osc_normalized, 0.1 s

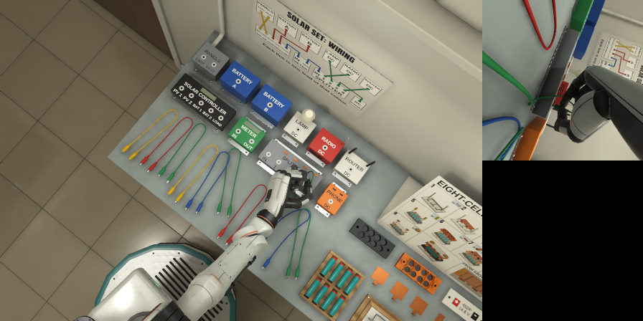R 767 -13 61, 80 -49 -34, 52 85 0, 0, tips 24 54 155, 26 78 157, 9 64 89, -14 61 79, -31 59 72. Base. Camera 496 43 1404, 12 11 -99, 71 -70 1

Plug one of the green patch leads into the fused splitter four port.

[-0.003, -0.005, -0.024, 0.001, 0.004, 0.000, 1.00, 0.000, 0.000, 0.000, 0.000, 0.000, 0.000, 0.000, 0.000, 0.000, 0.000, 0.000, 0.000, 0.000, 0.000, 0.000, 0.000, 0.000, 0.000]
